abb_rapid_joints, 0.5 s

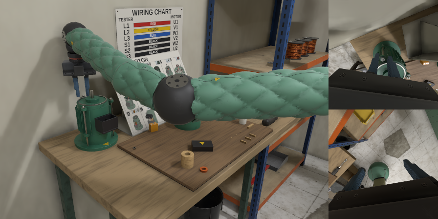R joints 86 53 -61 112 -82 115 -119, 686 -276 1133, 0 0 -100, 0 -100 0, 110. L joints 66 74 -46 56 73 -102 -27, 690 976 973, 1 -1 -100, -8 -100 1, 23. Torso joints 583. Base. Camera -301 958 1296, 89 -27 -38, -29 -96 0
T_ROB_R: MoveAbsJ [86.3,52.8,-60.6,112.2,-81.9,115.1,-119.4], vmax, fine, tool0;
T_ROB_R: g_MoveTo 110.0;
T_ROB_L: MoveAbsJ [66.3,74.0,-46.4,56.1,73.4,-102.4,-26.7], vmax, fine, tool0;
T_ROB_L: g_MoveTo 23.1;
Set_torso [582.8];
Set_base [0.0,0.0,0.0];

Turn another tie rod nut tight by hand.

T_ROB_R: MoveAbsJ [86.3,52.7,-60.6,112.1,-81.9,115.1,-119.4], vmax, fine, tool0;
T_ROB_L: MoveAbsJ [66.0,73.5,-45.3,55.6,72.2,-103.3,-11.1], vmax, fine, tool0;
T_ROB_L: g_MoveTo 15.9;
